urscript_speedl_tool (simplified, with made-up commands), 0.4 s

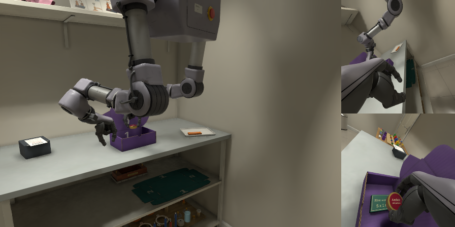R -222 342 1289, 0 100 0, -100 0 -8, 42, tips 15 16 124, 23 74 125, 5 73 125, -12 42 56, -28 39 51. L -257 302 888, 9 99 15, -51 17 -84, 14, tips 15 -26 124, 22 -67 125, 5 -44 74, -11 -40 66, -27 -38 60. Base. Camera 461, 0 21 98, 100 0 0

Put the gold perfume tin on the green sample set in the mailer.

right: speedl(in_tool([0.018, 0.039, -0.002, -0.01, 0.01, -0.16]), a=5)
right: rq_move(181)
right: set_thumb([-0.002, 0.000, 0.002])
right: set_index([0.000, 0.000, 0.000])
right: set_middle([0.000, 0.000, 0.000])
right: set_ring([0.000, 0.002, -0.002])
right: set_little([-0.001, 0.003, -0.002])
left: speedl(in_tool([0.000, 0.000, 0.000, 0.00, 0.00, 0.00]), a=5)
left: rq_move(217)
left: set_thumb([0.000, 0.000, 0.000])
left: set_index([0.000, 0.000, 0.000])
left: set_middle([0.000, 0.000, 0.000])
left: set_ring([0.000, 0.000, 0.000])
left: set_little([0.000, 0.000, 0.000])
set_base([0.000, 0.000, 0.000])
